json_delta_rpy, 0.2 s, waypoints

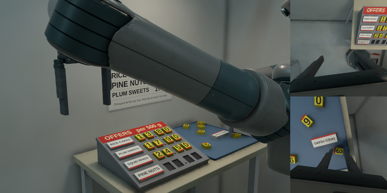R 469 -467 47, 0 0 -100, -50 -86 0, 50. L 500 417 336, 0 0 -100, 0 -100 0, 128. Base. Camera -121 850 510, 67 -72 -20, -73 -68 -2

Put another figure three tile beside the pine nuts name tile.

{"right": {"position": {"x": 0.1, "y": 0.0, "z": -0.1}, "rotation": {"roll": -0.1, "pitch": 0.0, "yaw": 0.0}}, "left": {"position": {"x": -0.3, "y": 0.5, "z": 0.0}, "rotation": {"roll": 0.0, "pitch": -0.1, "yaw": 0.0}}, "base": {"forward": 0.3, "left": 0.0, "turn_left": 0.1}}
